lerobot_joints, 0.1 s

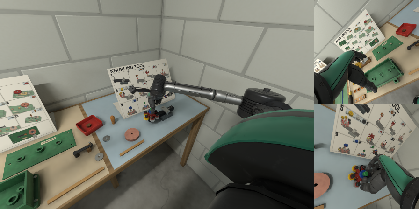R joints 54 70 -56 111 45 -78 70, 502 -349 952, -5 2 -100, 87 -50 -5, 15, tips 18 25 107, 17 67 108, 7 44 67, -10 42 59, -22 40 54. L joints 39 61 -14 130 58 -97 41, 439 264 1102, 0 0 -100, -100 0 0, 96, tips 15 12 123, 21 -106 124, 4 -106 125, -12 -107 122, -28 -104 102. Torso joints 300. Base. Head -38 34. Camera 101 -54 1369, 61 -50 -61, -61 -79 4
{"right_j1.pos": 54.2, "right_j2.pos": 70.4, "right_j3.pos": -56.2, "right_j4.pos": 111.3, "right_j5.pos": 45.0, "right_j6.pos": -78.1, "right_j7.pos": 70.1, "right_grip.pos": 16, "right_thumb_x.pos": 17.5, "right_thumb_y.pos": 25.2, "right_thumb_z.pos": 107.0, "right_index_x.pos": 17.4, "right_index_y.pos": 66.8, "right_index_z.pos": 108.2, "right_middle_x.pos": 6.7, "right_middle_y.pos": 44.0, "right_middle_z.pos": 67.0, "right_ring_x.pos": -10.0, "right_ring_y.pos": 41.8, "right_ring_z.pos": 58.8, "right_little_x.pos": -21.9, "right_little_y.pos": 40.4, "right_little_z.pos": 53.6, "left_j1.pos": 39.2, "left_j2.pos": 60.9, "left_j3.pos": -13.6, "left_j4.pos": 129.6, "left_j5.pos": 58.1, "left_j6.pos": -97.4, "left_j7.pos": 40.7, "left_grip.pos": 100, "left_thumb_x.pos": 15.1, "left_thumb_y.pos": 12.0, "left_thumb_z.pos": 123.1, "left_index_x.pos": 21.1, "left_index_y.pos": -105.7, "left_index_z.pos": 124.2, "left_middle_x.pos": 4.0, "left_middle_y.pos": -106.2, "left_middle_z.pos": 125.3, "left_ring_x.pos": -12.5, "left_ring_y.pos": -106.9, "left_ring_z.pos": 121.5, "left_little_x.pos": -28.1, "left_little_y.pos": -104.4, "left_little_z.pos": 102.2, "t1.pos": 299.9, "forward.pos": 0.0, "left.pos": 0.0, "turn_left.pos": 0.0, "pan.pos": -37.7, "tilt.pos": 34.3}

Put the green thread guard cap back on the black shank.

{"right_j1.pos": 54.2, "right_j2.pos": 70.4, "right_j3.pos": -56.2, "right_j4.pos": 111.3, "right_j5.pos": 45.0, "right_j6.pos": -78.1, "right_j7.pos": 70.0, "right_grip.pos": 17, "right_thumb_x.pos": 16.5, "right_thumb_y.pos": 25.1, "right_thumb_z.pos": 106.0, "right_index_x.pos": 17.1, "right_index_y.pos": 69.2, "right_index_z.pos": 108.0, "right_middle_x.pos": 6.7, "right_middle_y.pos": 44.0, "right_middle_z.pos": 73.0, "right_ring_x.pos": -10.0, "right_ring_y.pos": 38.8, "right_ring_z.pos": 62.8, "right_little_x.pos": -20.9, "right_little_y.pos": 38.4, "right_little_z.pos": 56.6, "left_j1.pos": 39.2, "left_j2.pos": 60.9, "left_j3.pos": -13.6, "left_j4.pos": 129.6, "left_j5.pos": 58.0, "left_j6.pos": -97.4, "left_j7.pos": 40.7, "left_grip.pos": 100, "left_thumb_x.pos": 15.1, "left_thumb_y.pos": 12.0, "left_thumb_z.pos": 123.1, "left_index_x.pos": 21.1, "left_index_y.pos": -105.7, "left_index_z.pos": 124.2, "left_middle_x.pos": 4.0, "left_middle_y.pos": -106.2, "left_middle_z.pos": 125.3, "left_ring_x.pos": -12.5, "left_ring_y.pos": -106.9, "left_ring_z.pos": 121.5, "left_little_x.pos": -28.1, "left_little_y.pos": -104.4, "left_little_z.pos": 102.2, "t1.pos": 299.9, "forward.pos": 0.0, "left.pos": 0.0, "turn_left.pos": 0.0, "pan.pos": -37.5, "tilt.pos": 34.2}
